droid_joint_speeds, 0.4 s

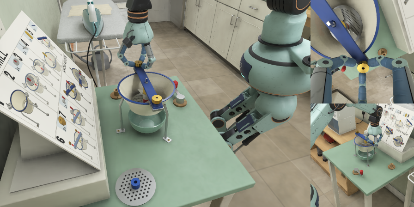R joints -29 38 79 -5 55 71, 503 281 928, 0 0 -100, 77 -64 0, 31, tips 0 -24 132, 20 11 132, -20 12 132. Torso joints 266. Camera 392 900 1263, 7 -78 -62, -99 -10 2

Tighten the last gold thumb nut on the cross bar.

[0.00, 0.01, -0.02, 0.02, 0.02, -2.27, 0.79, 0.000, 0.000, 0.000, 0.000, 0.000, 0.000, 0.000, 0.000, 0.000, 0.000]
